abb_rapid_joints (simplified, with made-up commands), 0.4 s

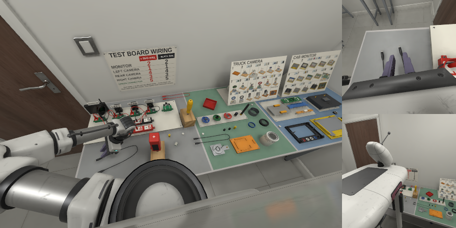R joints -75 104 124 129 -62 -100 19, 520 285 59, -19 72 -67, 97 25 -1, 22. Torso joints 674. Base. Head -11 52. Camera 243 -15 658, 60 -12 -79, -20 -98 0
MoveAbsJ [-75.1,104.0,124.3,128.7,-62.3,-99.9,19.0], v10, fine, tool0;
g_MoveTo 22.0;
Set_torso [674.3];
Set_base [0.0,0.0,0.0];
Set_head [-11.4,52.2];

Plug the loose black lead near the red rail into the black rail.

MoveAbsJ [-76.7,103.2,127.4,125.0,-60.0,-96.6,20.5], v100, fine, tool0;
Set_base [-0.2,0.2,0.0];
Set_head [-11.3,52.2];
